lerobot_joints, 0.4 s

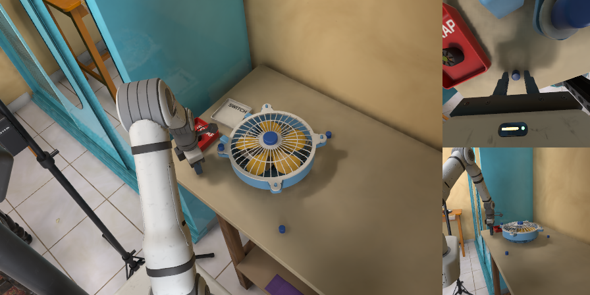R joints -48 42 107 0 31 68, 411 387 20, 0 0 -100, -34 -94 -1, 33. Torso joints 521. Camera 20 -334 1095, 36 51 -78, 68 -72 -16
{"j1.pos": -47.8, "j2.pos": 42.3, "j3.pos": 106.7, "j4.pos": -0.1, "j5.pos": 30.6, "j6.pos": 68.0, "grip.pos": 30, "t1.pos": 520.8}

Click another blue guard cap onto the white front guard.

{"j1.pos": -47.7, "j2.pos": 42.9, "j3.pos": 106.5, "j4.pos": -0.1, "j5.pos": 30.2, "j6.pos": 68.0, "grip.pos": 30, "t1.pos": 520.8}
